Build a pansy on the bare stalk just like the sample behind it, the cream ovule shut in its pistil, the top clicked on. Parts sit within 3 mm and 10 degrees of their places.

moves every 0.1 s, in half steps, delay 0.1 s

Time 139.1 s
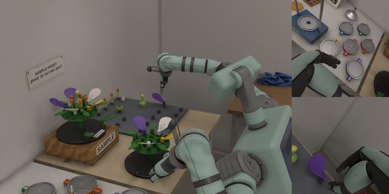C524 R518695720486599505533501594013t512522605i513558606m506536562e586657667 L509658491505548588573438529080t513510603i518411604m503411605e552681423

R507562522503514503500
R504538508
R502514501
hold
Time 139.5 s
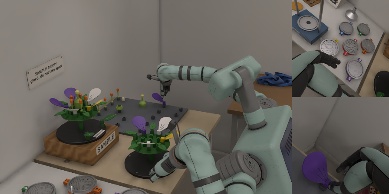C524 R519707725484598507542500591013t512521605i513558606m506536562e585662668 L509658491505548588573438529080t513510603i518411604m503411605e552681423

hold
R501518496
R501538496e490514498
R503538499
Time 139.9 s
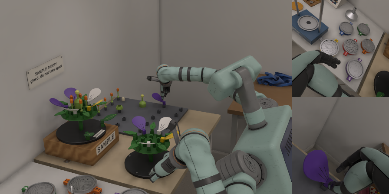C524 R519710725484598507542500591013t512521605i513558606m506536562e584663668 L509658491505548588573438529080t513510603i518411604m503411605e552681423

R503530499500502500500
R503516497
hold
hold
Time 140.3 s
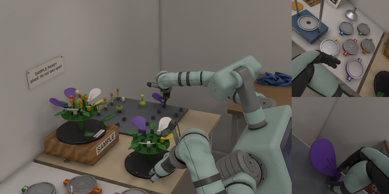C524 R519716725484599507543500590013t512521605i513558606m506536562e584665668 L509658491505548588573438529080t513510603i518411604m503411605e552681423

Rt500503500i500495500
Rt500505500i500493500
Rt500505500i500493500
Rt500505500i501492500
Rt500505500i501495500
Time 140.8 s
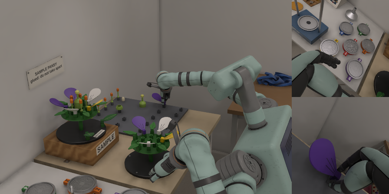C524 R519716725484599507543500590005t513526605i513551606m506537562e584665668 L509658491505548588573438529080t513510603i518411604m503411605e552681423

Rt500505500i500498499
Rt500503499i501492498
Rt500503498i501491497m500500498
R503496499m500500497
